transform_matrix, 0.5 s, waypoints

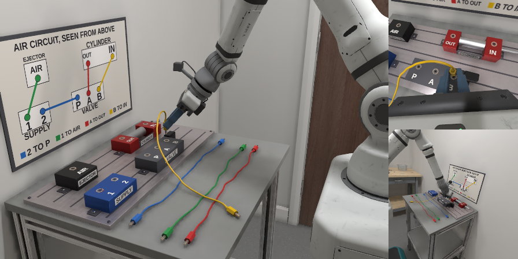R 629 -118 101, 62 24 -75, 35 -94 0, 14. Base. Camera 110 783 495, 41 -84 -37, -90 -43 -1
matrix: 0.702 0.353 0.618 0.629 0.262 -0.935 0.237 -0.118 0.662 -0.005 -0.749 0.101; gripper: 0.014
base: 0.000 0.000 0.000

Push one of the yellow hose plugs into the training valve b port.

matrix: 0.703 0.354 0.617 0.627 0.262 -0.935 0.238 -0.116 0.662 -0.006 -0.750 0.078; gripper: 0.000
